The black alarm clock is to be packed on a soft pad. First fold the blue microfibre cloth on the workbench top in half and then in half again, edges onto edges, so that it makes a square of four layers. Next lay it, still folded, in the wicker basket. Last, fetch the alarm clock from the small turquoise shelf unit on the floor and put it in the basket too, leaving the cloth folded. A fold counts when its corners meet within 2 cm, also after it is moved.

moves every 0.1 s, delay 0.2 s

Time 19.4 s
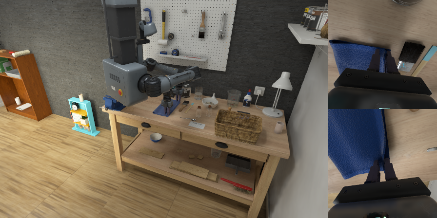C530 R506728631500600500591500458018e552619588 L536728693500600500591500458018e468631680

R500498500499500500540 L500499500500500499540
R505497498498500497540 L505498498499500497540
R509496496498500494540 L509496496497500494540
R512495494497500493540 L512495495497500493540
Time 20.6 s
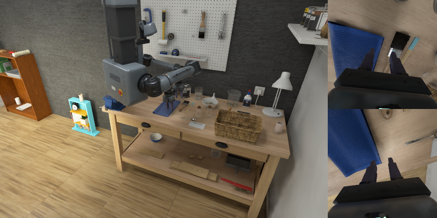C530 R512715628510599494580489441034e551609588 L534715684511599496597488478034e456625694

R496498500502527502500 L464498471498474502500e479502515
R496498501502526502500 L464498471498474502500e484496512
R496498500502526502500e503505495 L463498470498473502500e486490509
R496497500502527501500e503498496 L463497470497473503500e490489506
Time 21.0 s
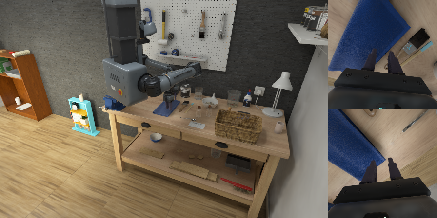C530 R510714628504600495550493413034e553613585 L518714671510599498598490518034e447625701

R496497501502527502500e500491498 L464498471497473503500e492489503
R495498500501526502500 L463499471498474503500e495491503
R496498500502526502500 L463498471498474502500e496489502
R496498500502526502500 L463498471498473502500e499489500
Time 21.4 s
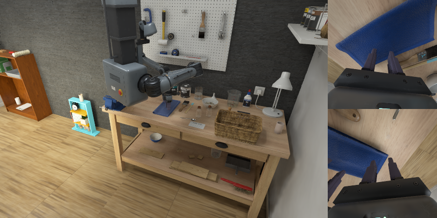C530 R508713629500600496511497401034e554610584 L501713658508600499583494555034e443620703

R496497501502526502500 L463498471498473503500e502493498
R496498501502527502500 L463498471497473503500e505490495
R496498500501525502500 L466498473498475502500e505493497
R498498501501515501500 L480498483499485501500e505496497
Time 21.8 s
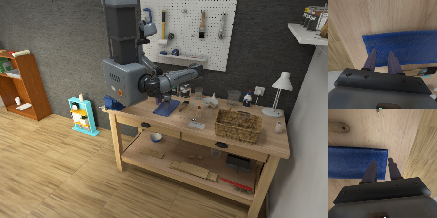C530 R507712629496600500476499403034e556613581 L487712647506600499558498581034e443617703

L493500494499495501500e502501498
L500500500e499502501
Le499500501
R500500500500500500500
